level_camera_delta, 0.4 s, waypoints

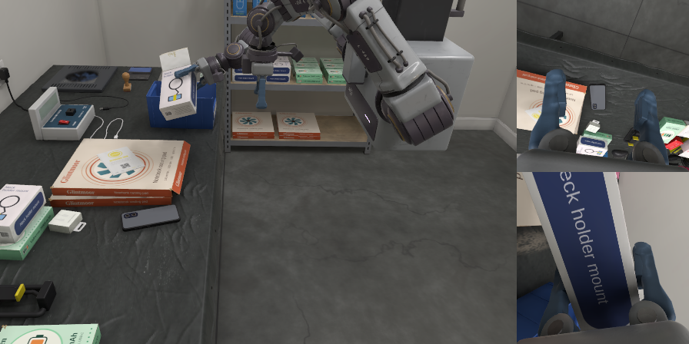R -207 484 1253, -86 42 -29, -31 -88 -35, 59. L 20 400 969, 0 100 0, 6 0 -100, 72. Base. Camera 726, 2 53 84, 100 -4 0

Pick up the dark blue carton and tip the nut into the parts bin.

R500500499500500500498 L500500499 B504408500
